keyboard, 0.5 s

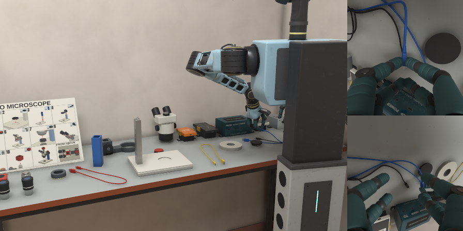R 548 477 1735, -45 89 -1, -78 -40 -49, 45, tips 18 -31 131, 19 31 131, -19 29 131, -19 -29 131. L 416 528 1771, 26 91 33, -69 42 -59, 0, tips 19 7 131, 19 -10 131, -19 -6 130, -19 4 130. Base. Camera 607, 0 25 97, 100 1 0

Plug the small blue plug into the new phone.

R> a24 f11 s47 k8 e3 j14 x3 thumb 0 2 0 index 0 -1 0 L> d29 r18 s36 i8 e9 l13 x1
